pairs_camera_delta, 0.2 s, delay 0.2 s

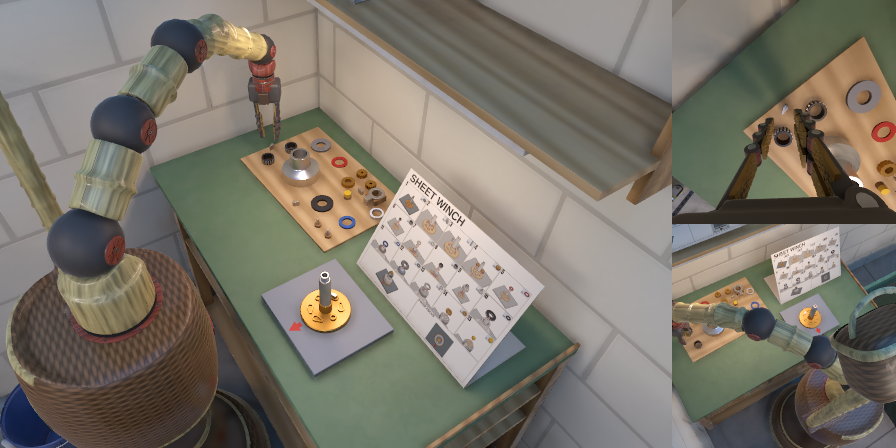R -210 -291 1691, 0 70 72, 100 2 -1, 32. Base. Camera 1104, 0 -69 -72

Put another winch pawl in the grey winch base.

position x=+1 y=+12 z=+10 rotation rx=+0.7 ry=+0.0 rz=-0.1 | base forward=+0 left=+0 turn_left=+0.0
